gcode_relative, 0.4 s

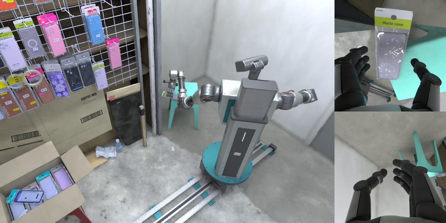R 434 -125 523, 53 35 -77, -55 83 0, 13, tips 0 -16 145, 23 15 147, 0 14 147, -23 14 147. L 556 572 491, 4 4 -100, 98 -22 3, 98, tips 0 59 145, 23 -58 146, 0 -57 146, -23 -57 147. Base. Camera -1206 367 1937, 71 10 -69, 15 -99 1

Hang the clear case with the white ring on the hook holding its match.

T1 G91 G1 X0.0 Y0.0 Z0.0 A0.0 B0.0 C0.0 S12.5
T2 G91 G1 X6.6 Y29.5 Z-0.3 A1.1 B1.3 C0.0 S98.6
